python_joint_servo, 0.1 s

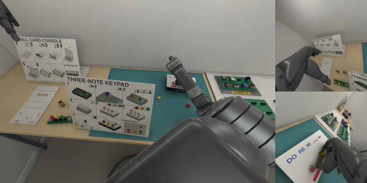R joints 4 39 12 90 -1 -111 99, 306 -593 35, 0 -1 -100, -49 -87 1, 11, tips 17 29 107, 18 64 108, 6 45 63, -10 43 56, -22 41 51. L joints 88 1 -33 65 27 -109 31, 602 59 466, 0 0 -100, -100 0 0, 96, tips 15 12 123, 21 -106 124, 4 -106 125, -13 -107 122, -28 -104 102. Torso joints 361. Base. Head -35 52. Camera 56 -47 643, 50 -35 -80, -57 -82 0
right.servo_j([0.073, 0.672, 0.205, 1.575, -0.009, -1.932, 1.732])
right.gripper.move(0.011)
right.move_thumb(0.017, 0.029, 0.107)
right.move_index(0.018, 0.064, 0.108)
right.move_middle(0.006, 0.045, 0.063)
right.move_ring(-0.010, 0.043, 0.056)
right.move_little(-0.022, 0.041, 0.051)
left.servo_j([1.538, 0.019, -0.573, 1.141, 0.469, -1.895, 0.536])
left.gripper.move(0.096)
left.move_thumb(0.015, 0.012, 0.123)
left.move_index(0.021, -0.106, 0.124)
left.move_middle(0.004, -0.106, 0.125)
left.move_ring(-0.013, -0.107, 0.122)
left.move_little(-0.028, -0.104, 0.102)
torso.move(0.361)
base.move(0.000, 0.000, 0.000)
head.move(-0.612, 0.912)

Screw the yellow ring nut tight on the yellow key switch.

right.servo_j([0.053, 0.679, 0.206, 1.597, 0.002, -1.915, 1.709])
right.gripper.move(0.000)
right.move_thumb(0.016, 0.033, 0.106)
right.move_index(0.019, 0.057, 0.105)
right.move_little(-0.021, 0.041, 0.051)
left.servo_j([1.537, 0.020, -0.573, 1.142, 0.469, -1.895, 0.536])
